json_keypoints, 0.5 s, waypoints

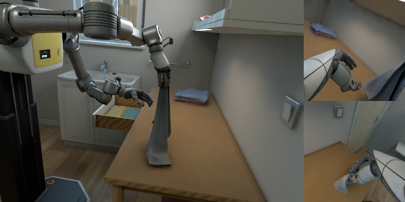R 685 24 1128, 14 27 -95, 38 -90 -20, 0, tips 17 42 135, 26 54 136, 9 54 136, -12 51 132. L 585 154 974, 75 -55 -35, -59 -80 0, 48, tips 13 -19 134, 25 -83 135, 7 -83 135, -11 -83 131. Base. Camera 735 -912 1363, -11 94 -33, 99 14 8
{"right": {"points": [668.0, -8.0, 1242.1, 680.9, 33.1, 1129.6, 688.4, 15.0, 1125.6], "thumb": [17.0, 41.9, 134.9], "index": [26.5, 53.7, 135.6], "middle": [9.0, 54.2, 136.2], "ring": [-11.6, 50.9, 131.6]}, "left": {"points": [494.7, 220.1, 1017.0, 564.8, 126.1, 974.4, 605.3, 181.0, 974.6], "thumb": [13.4, -18.8, 134.0], "index": [24.8, -83.0, 135.5], "middle": [6.7, -83.4, 135.5], "ring": [-11.4, -83.2, 131.5]}, "base": [0.0, 0.0, 0.000]}

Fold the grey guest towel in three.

{"right": {"points": [669.1, 11.2, 1242.2, 682.1, 52.6, 1129.9, 689.7, 34.3, 1125.8], "thumb": [21.9, 77.1, 117.8], "index": [19.1, 33.1, 125.7], "middle": [5.3, 42.7, 129.2]}, "left": {"points": [471.7, 183.2, 1006.7, 560.1, 105.5, 965.2, 588.4, 167.7, 965.2], "thumb": [13.6, -19.1, 134.1], "index": [24.7, -83.1, 135.5]}, "base": [0.1, 0.1, 0.000]}
